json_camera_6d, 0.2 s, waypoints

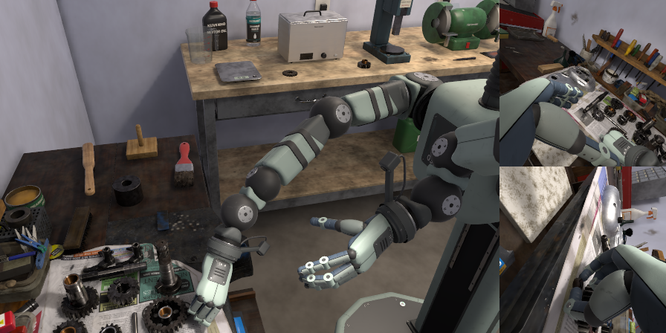R -93 274 712, -48 76 44, 2 51 -86, 6, tips 14 25 90, 15 50 91, 5 37 62, -8 34 55. L 92 120 577, -89 11 43, 27 -63 73, 81, tips 13 10 103, 18 -89 104, 3 -89 105, -11 -90 102. Camera 630, -1 -82 -57
{"right": {"position": [-0.093, 0.274, 0.712], "rotation": [0.875, 0.409, 0.257, 0.017, 0.505, -0.863], "gripper": 0.006, "thumb": [0.014, 0.025, 0.090], "index": [0.015, 0.050, 0.091], "middle": [0.005, 0.037, 0.062], "ring": [-0.008, 0.034, 0.055]}, "left": {"position": [0.092, 0.120, 0.577], "rotation": [-0.354, -0.769, -0.532, 0.275, -0.629, 0.727], "gripper": 0.081, "thumb": [0.013, 0.010, 0.103], "index": [0.018, -0.089, 0.104], "middle": [0.003, -0.089, 0.105], "ring": [-0.011, -0.090, 0.102]}}

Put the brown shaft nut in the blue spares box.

{"right": {"position": [-0.093, 0.274, 0.713], "rotation": [0.875, 0.410, 0.257, 0.017, 0.505, -0.863], "gripper": 0.004, "thumb": [0.014, 0.025, 0.089], "index": [0.015, 0.049, 0.091], "middle": [0.005, 0.037, 0.062], "ring": [-0.008, 0.034, 0.055]}, "left": {"position": [0.092, 0.120, 0.577], "rotation": [-0.353, -0.770, -0.531, 0.275, -0.628, 0.728], "gripper": 0.081, "thumb": [0.013, 0.010, 0.103], "index": [0.018, -0.089, 0.104], "middle": [0.003, -0.089, 0.105], "ring": [-0.011, -0.090, 0.102]}}
